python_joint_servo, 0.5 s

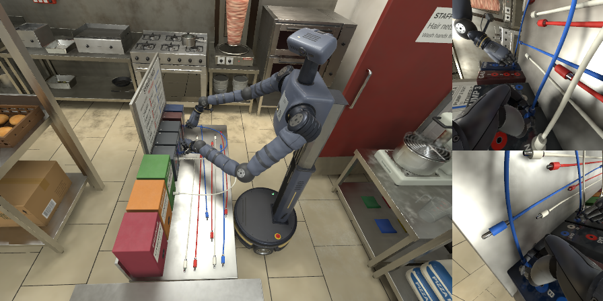R joints 40 32 -42 62 62 -50 -115, 671 -297 41, 71 -25 -65, -15 86 -49, 1, tips 18 37 124, 16 60 125, 7 45 62, -10 43 56, -22 42 51. L joints 37 12 -52 68 44 -33 -67, 642 -5 52, 67 4 -74, -6 100 0, 2, tips 17 -35 123, 16 -58 125, 6 -45 62, -10 -43 55, -22 -42 51. Torso joints 833. Base. Camera 366 925 1002, 1 -72 -70, -100 -7 6
right.servo_j([0.690, 0.564, -0.732, 1.074, 1.078, -0.871, -2.008])
right.gripper.move(0.001)
right.move_thumb(0.018, 0.037, 0.124)
right.move_index(0.016, 0.060, 0.125)
right.move_middle(0.007, 0.045, 0.062)
right.move_ring(-0.010, 0.043, 0.056)
right.move_little(-0.022, 0.042, 0.051)
left.servo_j([0.645, 0.216, -0.906, 1.194, 0.761, -0.575, -1.161])
left.gripper.move(0.002)
left.move_thumb(0.017, -0.035, 0.123)
left.move_index(0.016, -0.058, 0.125)
left.move_middle(0.006, -0.045, 0.062)
left.move_ring(-0.010, -0.043, 0.055)
left.move_little(-0.022, -0.042, 0.051)
torso.move(0.833)
base.move(0.000, 0.000, 0.000)

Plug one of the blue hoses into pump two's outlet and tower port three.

right.servo_j([0.772, 0.500, -0.735, 0.909, 1.130, -0.892, -2.139])
right.gripper.move(0.000)
right.move_thumb(0.021, 0.073, 0.103)
right.move_index(0.023, 0.023, 0.103)
right.move_ring(-0.010, 0.044, 0.055)
right.move_little(-0.021, 0.041, 0.052)
left.servo_j([0.713, 0.214, -0.942, 1.075, 0.961, -0.521, -1.342])
left.gripper.move(0.000)
left.move_thumb(0.021, -0.072, 0.103)
left.move_index(0.025, -0.018, 0.102)
left.move_ring(-0.010, -0.043, 0.056)
